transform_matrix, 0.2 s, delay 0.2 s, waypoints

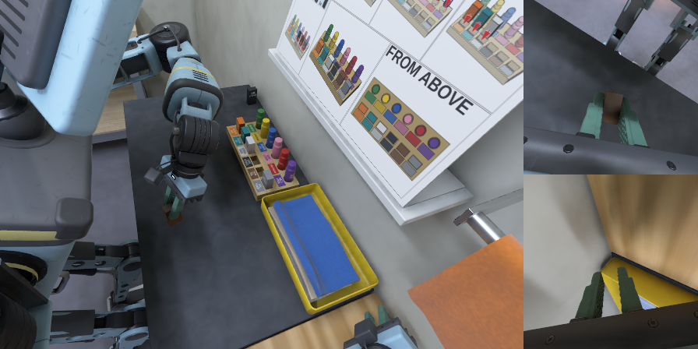R 656 -385 866, 62 49 -61, -71 0 -71, 20. L 314 -31 886, -41 -13 -90, -34 94 1, 19. Base. Camera 348 -407 1440, 29 58 -77, 93 -35 9
right matrix: 0.348 -0.706 0.617 0.656 -0.870 0.003 0.494 -0.385 -0.350 -0.708 -0.613 0.866; gripper: 0.020
left matrix: -0.850 -0.336 -0.406 0.314 -0.308 0.942 -0.134 -0.031 0.428 0.011 -0.904 0.886; gripper: 0.019
base: 0.000 0.000 0.000

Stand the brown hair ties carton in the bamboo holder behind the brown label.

left matrix: -0.731 -0.583 -0.354 0.358 -0.531 0.812 -0.243 -0.006 0.429 0.010 -0.903 0.902; gripper: 0.016
base: 0.000 -0.001 0.000
